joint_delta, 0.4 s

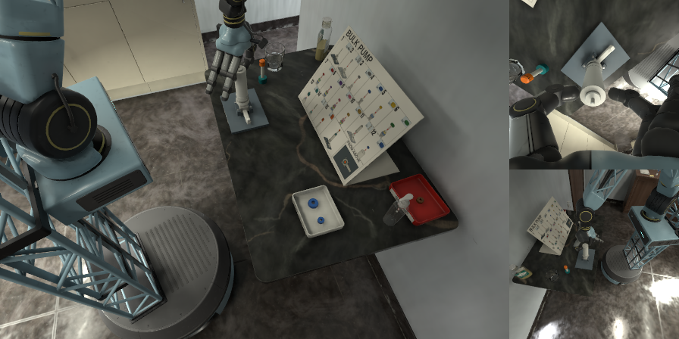R joints -32 28 -19 124 18 31 154, 568 149 923, 0 1 -100, -91 -42 -1, 46, tips 0 -36 158, 30 124 157, 0 33 161, -30 124 157. Torso joints 512. Camera 202 -561 1551, 27 48 -83, 84 -54 -4

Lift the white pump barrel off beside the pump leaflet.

R496501496500503500512496t500503500i500500500m500496500r500500500
